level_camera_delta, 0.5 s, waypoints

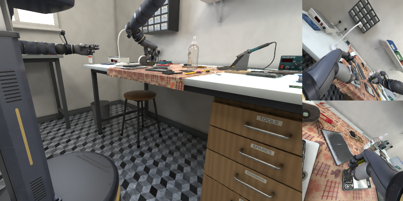R 4 40 1004, 14 99 7, 87 -16 47, 0, tips 14 38 123, 25 57 126, 5 51 123, -10 40 57, -21 41 51. L -383 -49 1109, 97 0 -24, -24 0 -97, 35, tips 15 -22 124, 24 -72 125, 6 -72 125, -10 -40 66, -22 -39 59. Base. Camera 856, 0 29 96, 100 0 0

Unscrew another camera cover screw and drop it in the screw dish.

R501510497499455501499t502513495i497490497m500497499r500502499l500500500 L501501501500500500499t500500500i500500500m500500500r500500500l500500499 B500500500
